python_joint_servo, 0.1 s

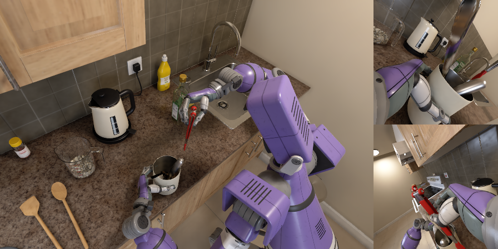R joints 139 24 -75 102 118 -35 58, 391 183 335, -51 71 -48, 76 64 14, 7, tips 16 36 123, 21 58 125, 4 58 124, -12 57 119. L joints 15 43 40 115 114 -72 27, 400 289 80, 0 -96 -29, -100 0 0, 96, tips 15 18 119, 21 -97 127, 4 -99 126, -13 -97 121. Torso joints 364. Camera 76 569 894, 43 -50 -76, -67 -74 10
right.servo_j([2.420, 0.417, -1.314, 1.775, 2.053, -0.607, 1.018])
right.gripper.move(0.007)
right.move_thumb(0.016, 0.036, 0.123)
right.move_index(0.021, 0.058, 0.125)
right.move_middle(0.004, 0.058, 0.124)
right.move_ring(-0.012, 0.057, 0.119)
left.servo_j([0.269, 0.758, 0.690, 2.015, 1.984, -1.254, 0.474])
left.gripper.move(0.096)
left.move_thumb(0.015, 0.018, 0.119)
left.move_index(0.021, -0.097, 0.127)
left.move_middle(0.004, -0.099, 0.126)
left.move_ring(-0.013, -0.097, 0.121)
torso.move(0.364)

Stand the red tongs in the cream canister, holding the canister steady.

right.servo_j([2.512, 0.339, -1.420, 1.731, 1.984, -0.439, 1.280])
right.gripper.move(0.000)
right.move_thumb(0.021, 0.068, 0.106)
right.move_index(0.019, 0.034, 0.113)
right.move_middle(0.005, 0.047, 0.119)
right.move_ring(-0.012, 0.056, 0.119)
left.servo_j([0.268, 0.756, 0.690, 2.018, 1.983, -1.252, 0.475])
left.gripper.move(0.087)
left.move_thumb(0.014, 0.016, 0.120)
left.move_index(0.021, -0.093, 0.127)
